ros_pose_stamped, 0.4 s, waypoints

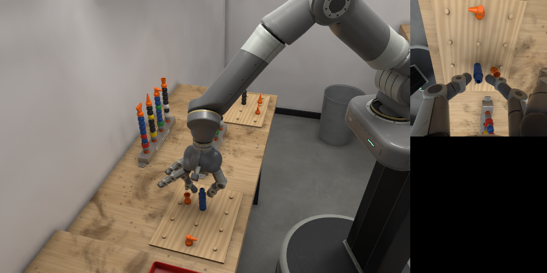R 647 42 89, 4 -2 -100, 92 -40 5, 30, tips 0 -28 176, 30 124 157, 0 25 178, -30 125 157. Base. Camera 708 776 840, -8 -80 -60, -99 12 -2
pose: {position: {x: 0.6474, y: 0.0422, z: 0.0887}, orientation: {x: 0.836, y: 0.548, z: 0.014, w: 0.020}}
gripper: {position: 0.0296}
thumb: {thumb_x: 0.0000, thumb_y: -0.0278, thumb_z: 0.1758}
index: {index_x: 0.0303, index_y: 0.1244, index_z: 0.1572}
middle: {middle_x: 0.0000, middle_y: 0.0251, middle_z: 0.1780}
ring: {ring_x: -0.0303, ring_y: 0.1246, ring_z: 0.1570}
base: {forward: 0.0000, left: 0.0000, turn_left: 0.000}

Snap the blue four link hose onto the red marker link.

pose: {position: {x: 0.6470, y: 0.0428, z: 0.0894}, orientation: {x: 0.839, y: 0.543, z: 0.013, w: 0.019}}
gripper: {position: 0.0223}
thumb: {thumb_x: 0.0000, thumb_y: -0.0233, thumb_z: 0.1758}
index: {index_x: 0.0303, index_y: 0.1250, index_z: 0.1568}
middle: {middle_x: 0.0000, middle_y: 0.0206, middle_z: 0.1780}
ring: {ring_x: -0.0303, ring_y: 0.1245, ring_z: 0.1570}
base: {forward: 0.0001, left: 0.0000, turn_left: 0.000}
